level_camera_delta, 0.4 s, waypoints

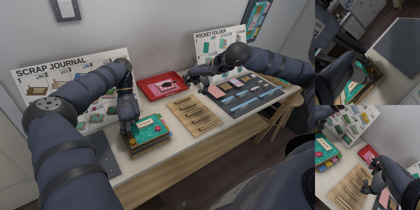R 173 426 542, 0 100 0, -71 0 70, 24, tips 17 20 106, 17 74 108, 7 44 74, -10 40 66, -22 39 60. L -95 517 410, 0 100 0, -25 0 97, 23, tips 15 -26 125, 24 -65 126, 6 -64 125, -10 -43 56, -22 -42 51. Base. Camera 598, 4 69 72, 100 -6 0

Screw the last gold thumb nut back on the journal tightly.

R500500500500500500501i500500500m500500500r500500500l501500500 L499500499500397500509t500504499i500495500m500495500r500503506l501503506 B500500500
